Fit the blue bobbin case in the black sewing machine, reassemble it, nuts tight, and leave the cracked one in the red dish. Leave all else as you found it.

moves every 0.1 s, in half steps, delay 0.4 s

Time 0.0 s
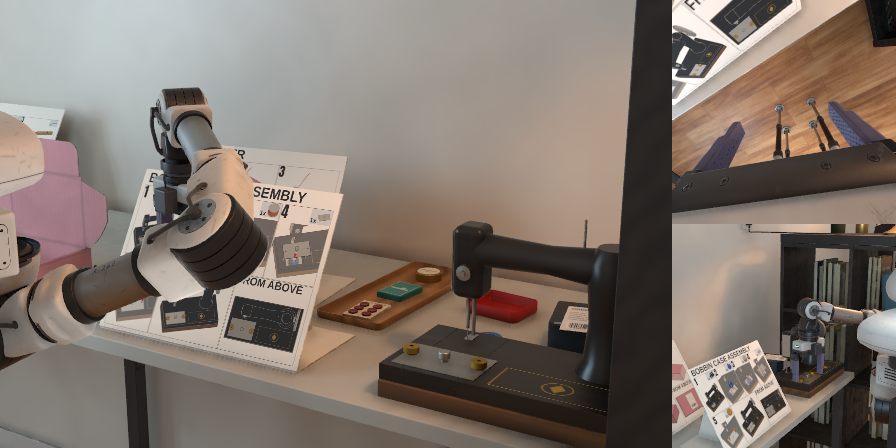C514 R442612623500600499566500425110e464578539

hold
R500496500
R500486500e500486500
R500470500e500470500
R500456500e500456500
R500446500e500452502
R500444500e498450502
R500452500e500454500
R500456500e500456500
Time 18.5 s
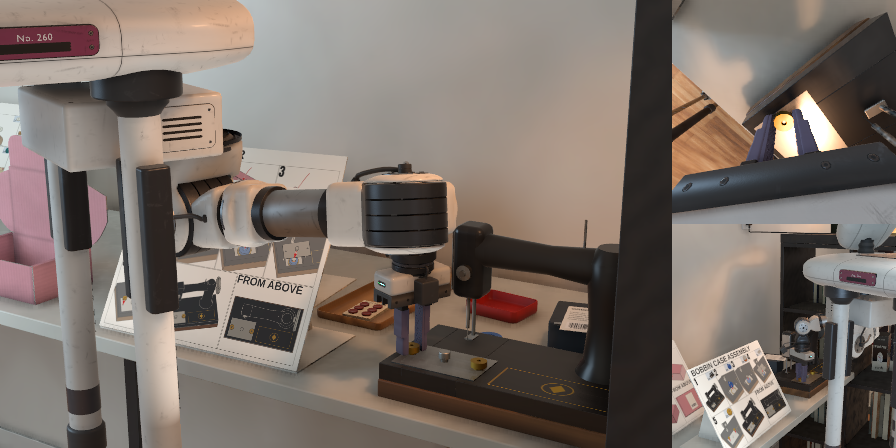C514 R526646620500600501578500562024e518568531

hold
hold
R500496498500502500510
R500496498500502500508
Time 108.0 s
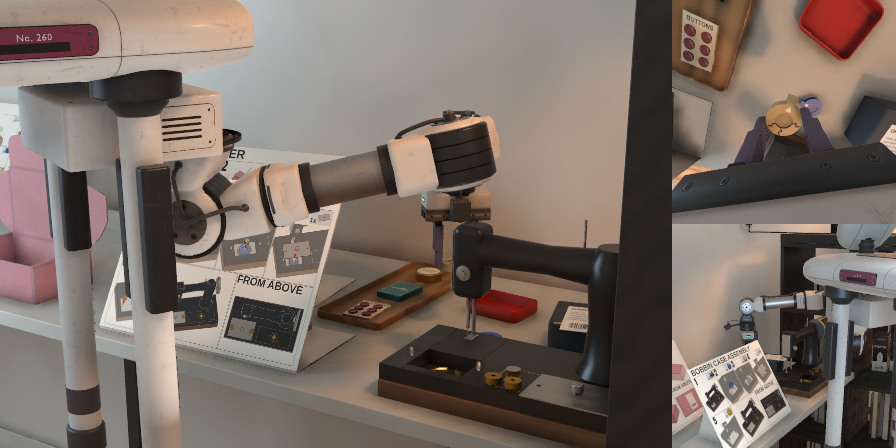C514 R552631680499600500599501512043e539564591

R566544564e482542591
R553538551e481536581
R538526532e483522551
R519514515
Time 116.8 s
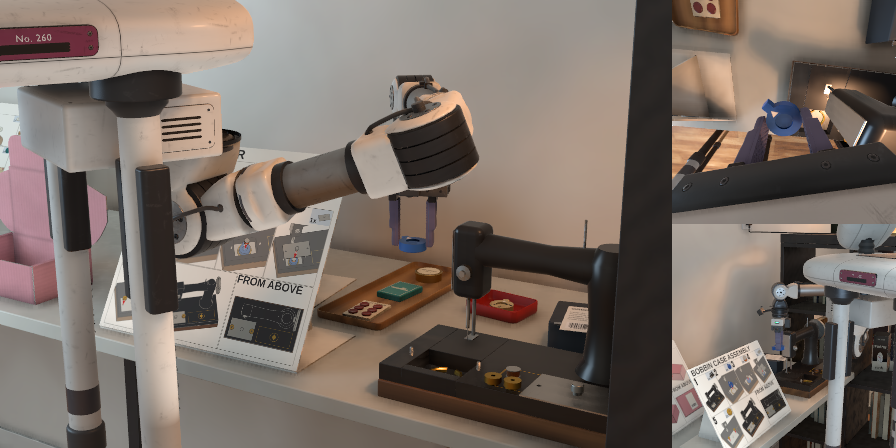C514 R526612638500600501595500468043e524555545

R552576439498560500500e468520460
R549580461500554500500e487524479
R538570476500544500500
R523548487500528498500
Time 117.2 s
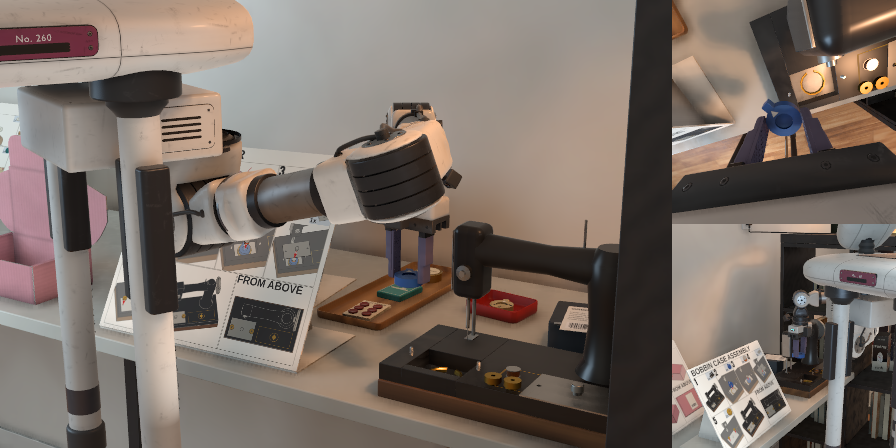C514 R526619620500600501575501434043e514559530

R510522497500514498500
R502506500
hold
hold
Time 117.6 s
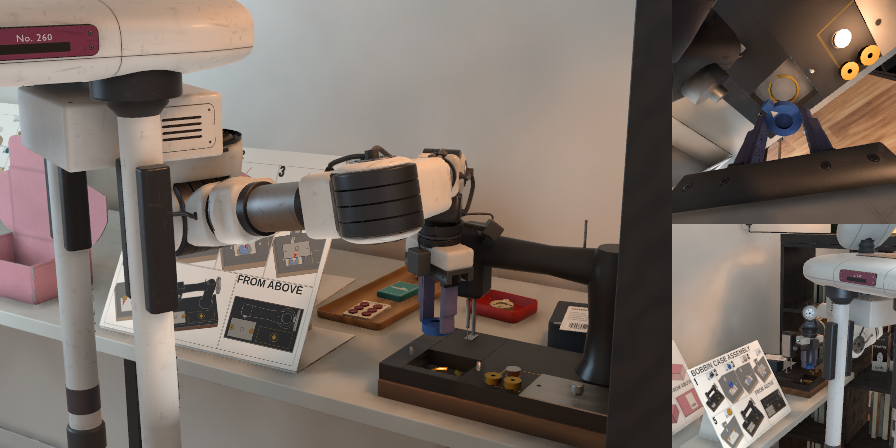C514 R535634611499600500546501411043e510563525

R503520508
R507540514500498500500
R505548512
R504542506
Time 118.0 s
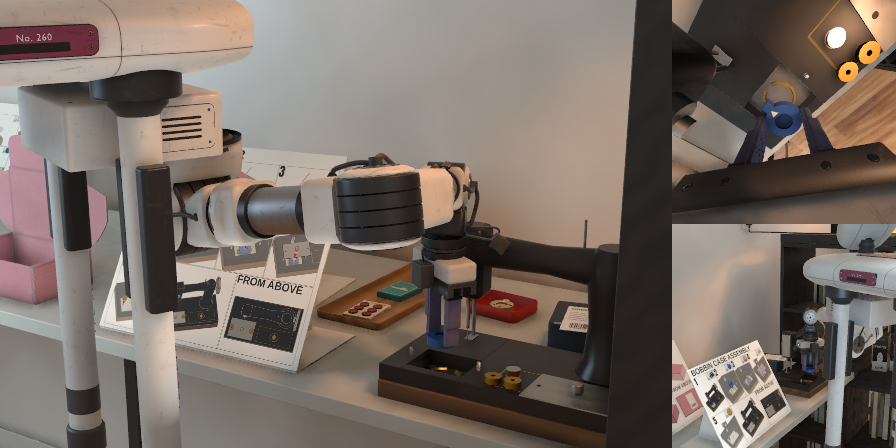C514 R537637610500600500540501408043e510565525

R502534502
R500530500e506506506
R500528500e504508502
R500524500e504512502
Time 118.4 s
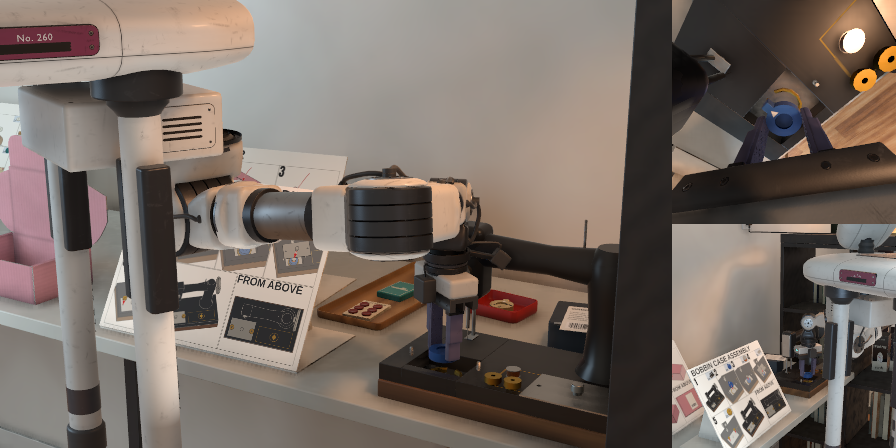C514 R538644612499600500541501409043e513568526

R500516500e504510504
hold
hold
hold
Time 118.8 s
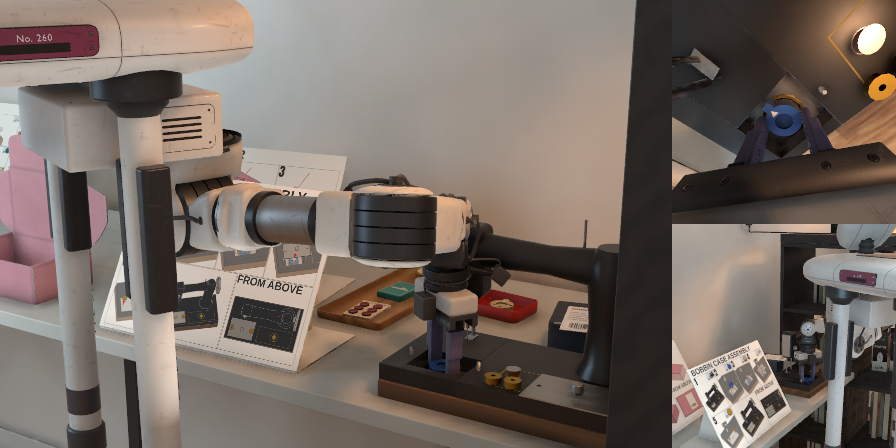C514 R538651612500600501541501409043e514571527

R500502500500500500510
hold
hold
R500502500
R500498500
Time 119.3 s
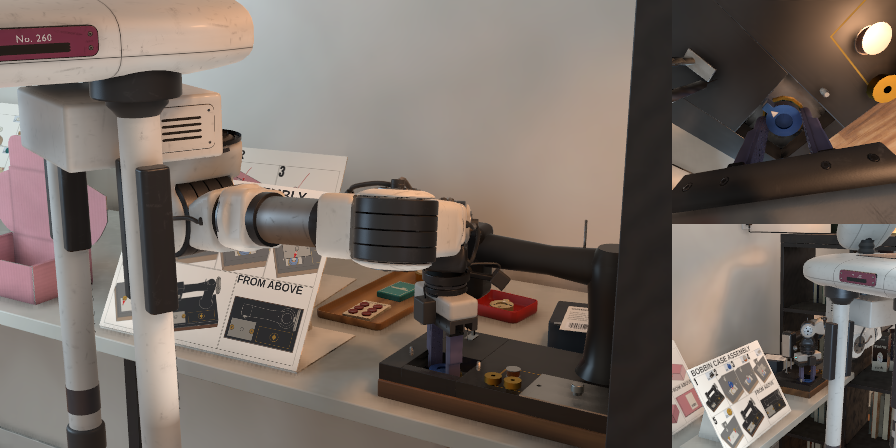C514 R538652612500600500541500409043e515572527

R500480500
R500458498500498500500
R505444492500492500500
R509446483500482500496
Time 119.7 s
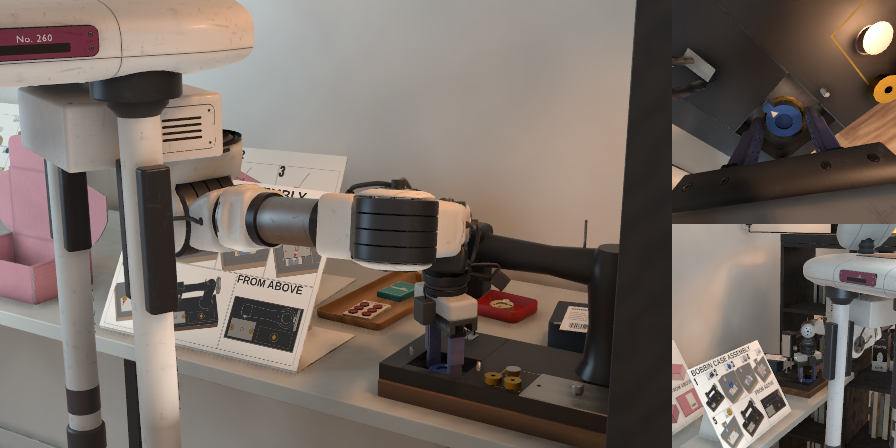C514 R538652612500600500541500409053e515572527

R526462470500466500500
R541480461500450500491e479494483
R552494463498440500500e491502491
R558500470498438500487e500510498
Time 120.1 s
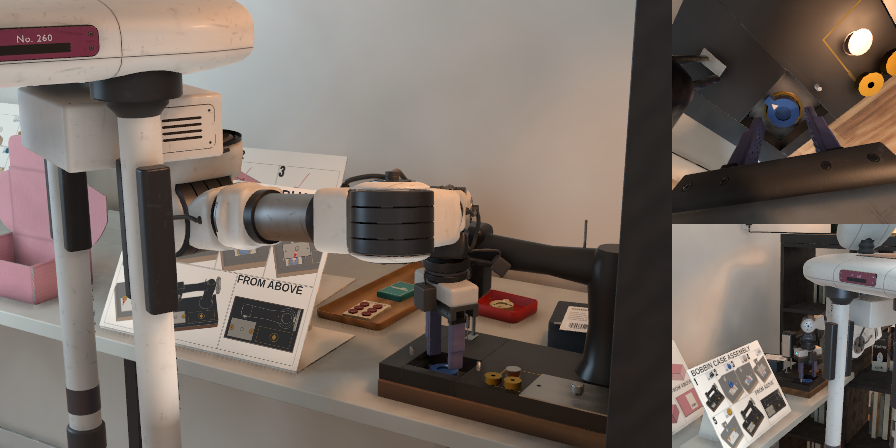C514 R538645612500600500543500410053e513569527

R562502476500438500500e504514500
R562500476500438500495e506512502
R558500478500442500500e508510505
R549500481500450500500
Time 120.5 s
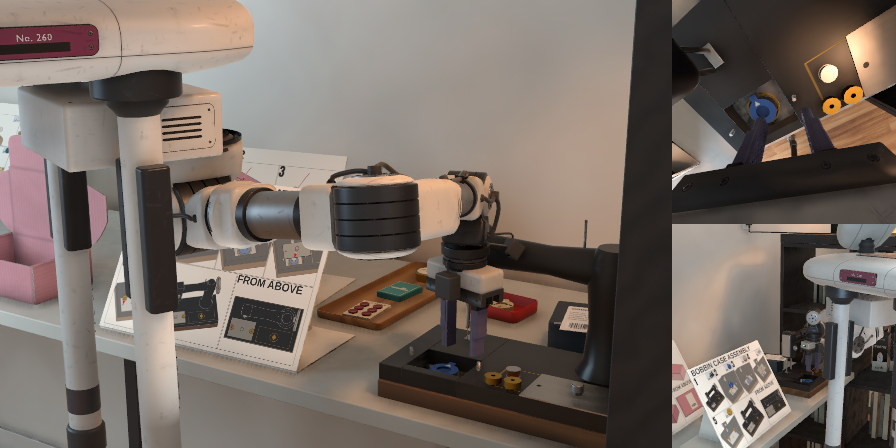C514 R545640605500600500568500427044e509567523

R531500488498470498500
R512500495498488498500
hold
hold
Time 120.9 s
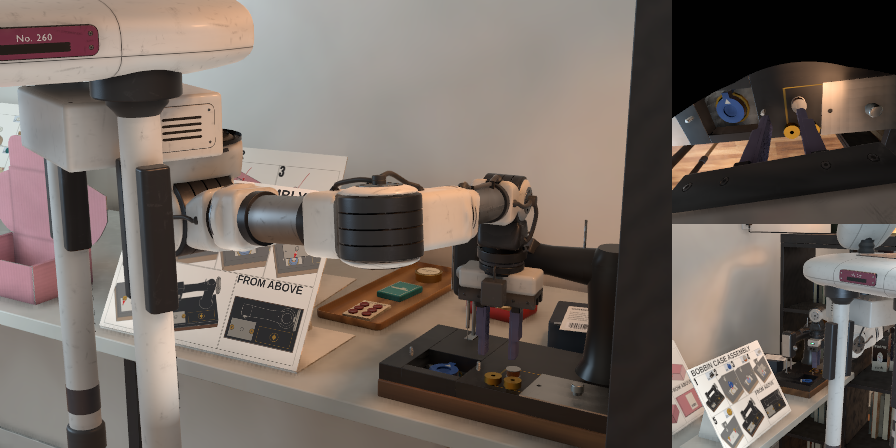C514 R557640600500600500592501462034e511570524

R500512502
R500524502
R500530502
R500526502
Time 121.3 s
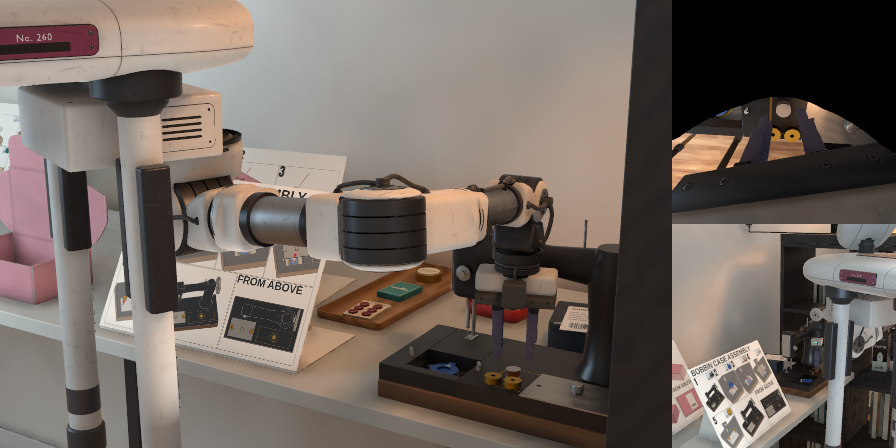C514 R561640599500600500597500475034e511571524

R500516500
R500506500
hold
hold
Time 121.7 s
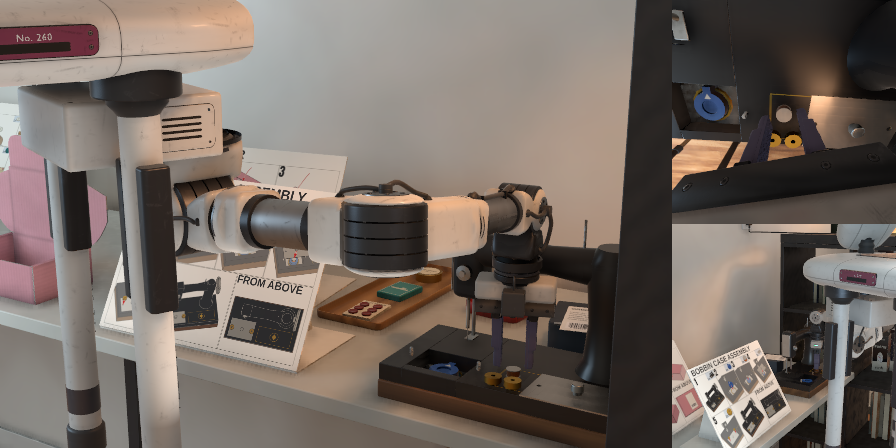C514 R561644599500600500597500475034e512573524

R500500500500500500466
hold
hold
hold
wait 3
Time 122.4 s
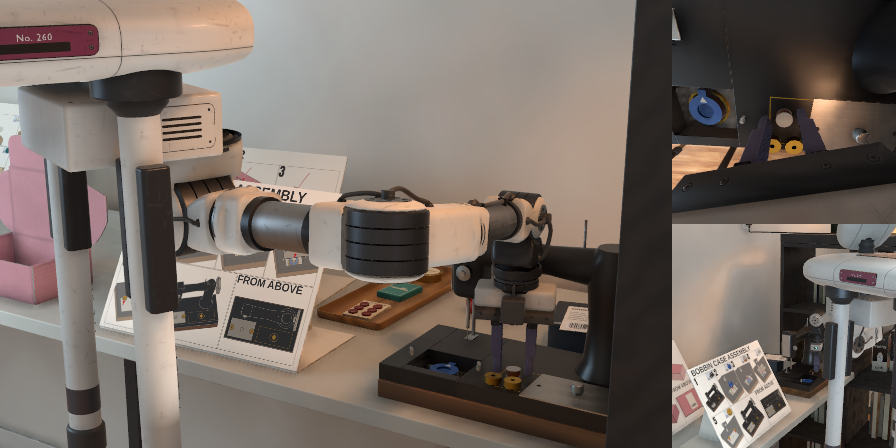C514 R561646599500600500597500475034e512574525

hold
R498488502500498500500
R492468503500496500500
R471462512500488500500e492474497
R438476528502476500500e490480495
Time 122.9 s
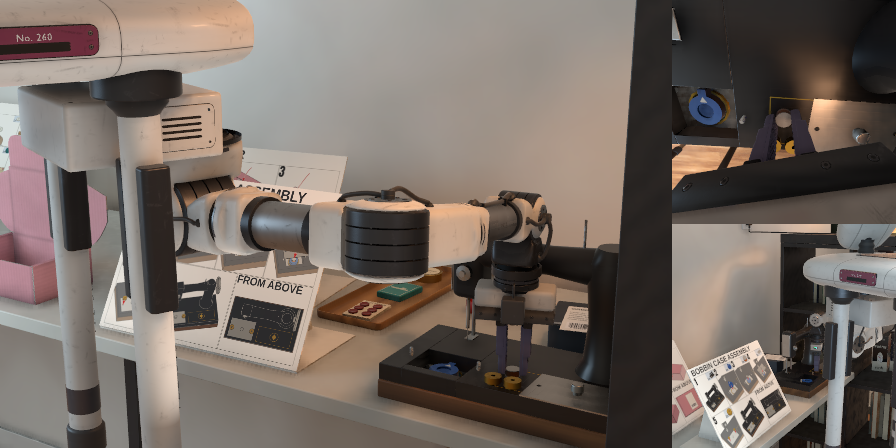C514 R561646599500600500597500475019e512574525

R417492539500468500500e492490494
R409500542500466500500e496496496
R421500539500472502500e504494504
R440500536500482502500
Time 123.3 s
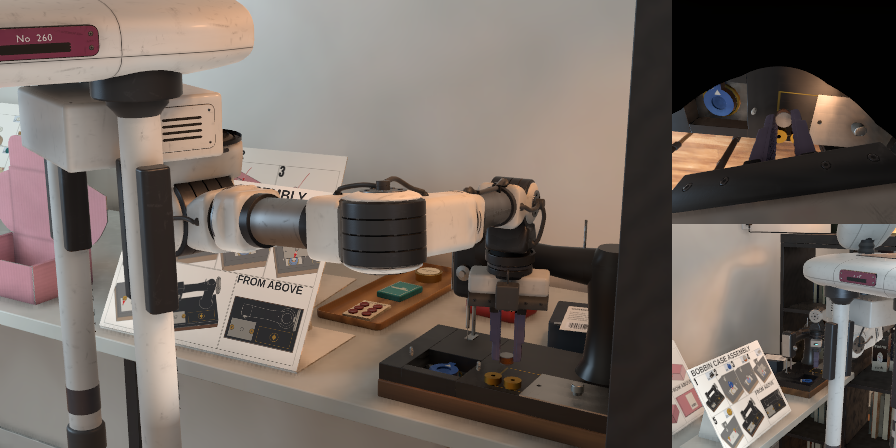C514 R558640601500600500598500480019e511571524

R462500528500490502500
R481502515
hold
hold
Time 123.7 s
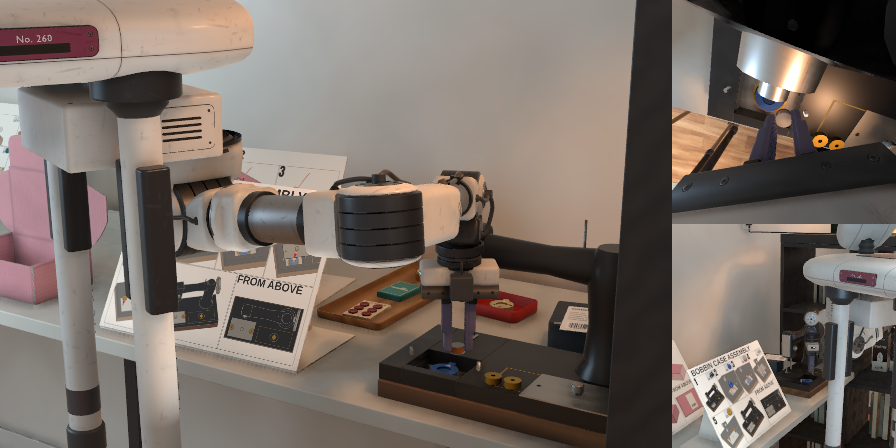C514 R541640609500600500600500501019e511569524

hold
R502516502
R504534504
R504540504
R502534502
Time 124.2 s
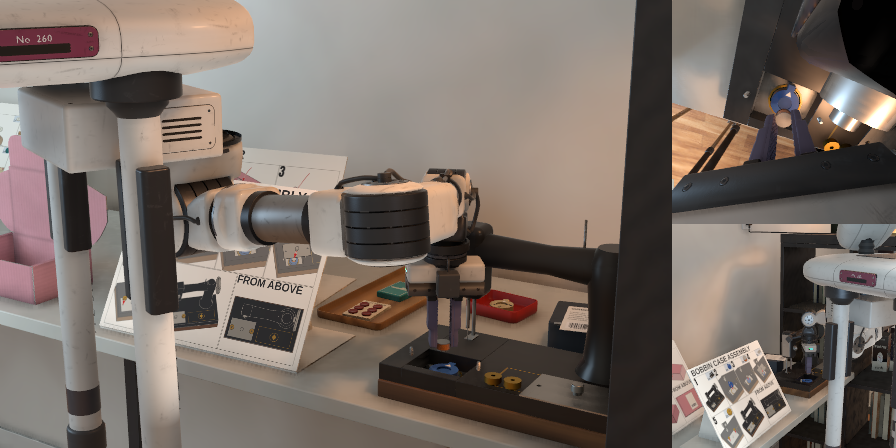C514 R537640611500600500600500504019e512569525

R500528500
R500522498
R500512500
R500504500
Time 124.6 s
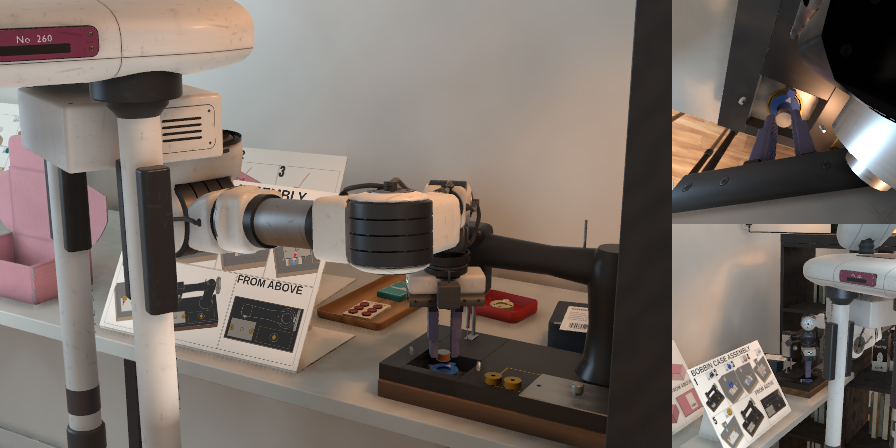C514 R538645612500600500600500504019e514572526

R500504500
hold
hold
R500504500500500500512
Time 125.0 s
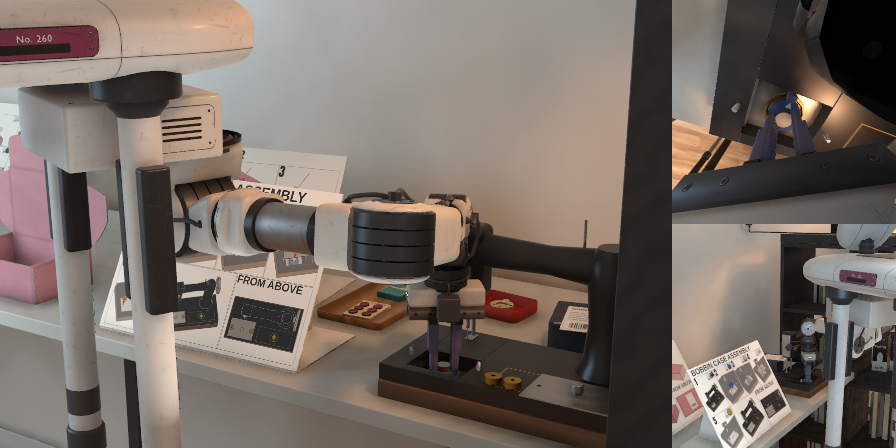C514 R538649612500600500600500504019e514575526

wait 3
R500486500
R500462500e494476496
R504448494e490468495
R513454487e487472491
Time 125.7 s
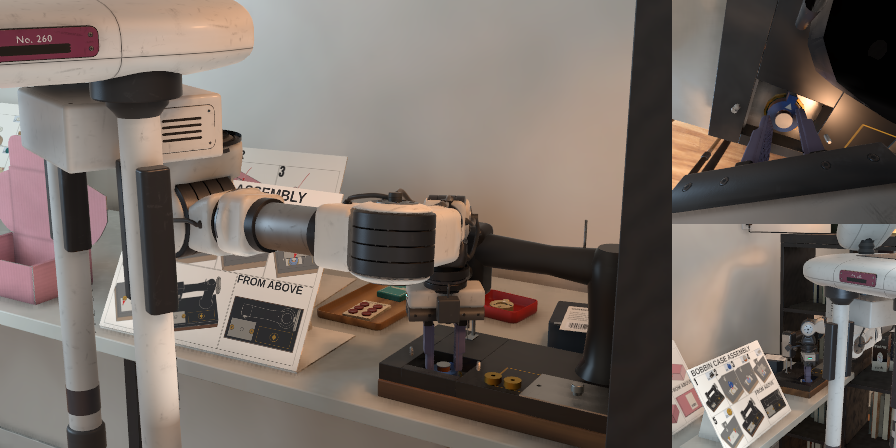C514 R538650612500600500600500504031e514575526

R526472476
R540486467
R559494456
R578498445e487504487
